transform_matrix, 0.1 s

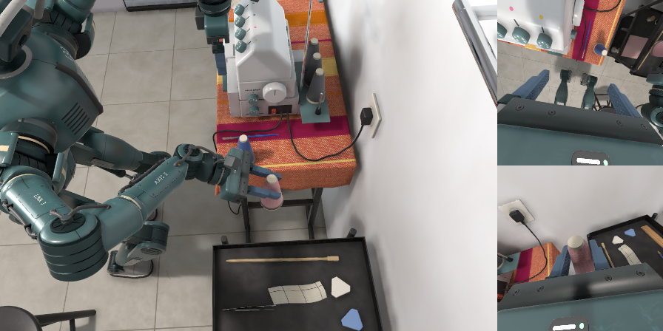R 581 -227 199, 90 -12 -43, -13 -99 0, 36. L 477 60 341, 0 0 -100, 0 -100 0, 110. Camera 538 -626 1007, -2 49 -87, 100 -4 -4
right matrix: 0.423 -0.134 0.896 0.581 -0.053 -0.991 -0.123 -0.227 0.905 0.004 -0.426 0.199; gripper: 0.036
left matrix: 1.000 0.000 -0.001 0.477 0.000 -1.000 -0.001 0.060 -0.001 0.001 -1.000 0.341; gripper: 0.110

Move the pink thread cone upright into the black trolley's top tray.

right matrix: 0.411 -0.270 0.870 0.555 -0.111 -0.963 -0.247 -0.275 0.905 0.004 -0.426 0.186; gripper: 0.028
left matrix: 1.000 0.000 0.000 0.477 0.000 -1.000 0.000 0.060 0.000 0.000 -1.000 0.341
